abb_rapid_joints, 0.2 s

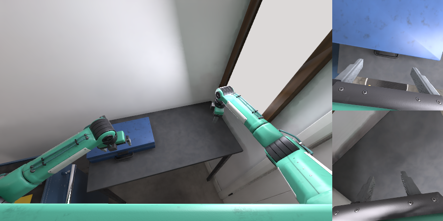R joints 45 27 -45 61 46 -86 123, 693 -310 107, 0 0 -100, -97 24 0, 60. L joints 22 46 -46 122 38 -94 69, 458 244 174, 18 3 -98, 27 -96 1, 110. Torso joints 842. Base. Head 0 49. Camera 134 0 830, 65 0 -76, 0 -100 0
T_ROB_R: MoveAbsJ [45.0,26.9,-44.9,61.0,46.4,-86.2,123.3], vmax, fine, tool0;
T_ROB_R: g_MoveTo 59.7;
T_ROB_L: MoveAbsJ [21.6,45.7,-45.8,121.5,37.8,-94.2,68.7], vmax, fine, tool0;
T_ROB_L: g_MoveTo 109.7;
Set_torso [842.4];
Set_base [0.0,0.0,0.0];
Set_head [0.1,49.3];

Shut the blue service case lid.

T_ROB_L: MoveAbsJ [22.0,45.5,-45.9,121.4,38.1,-94.9,68.6], vmax, fine, tool0;
Set_head [0.2,49.2];
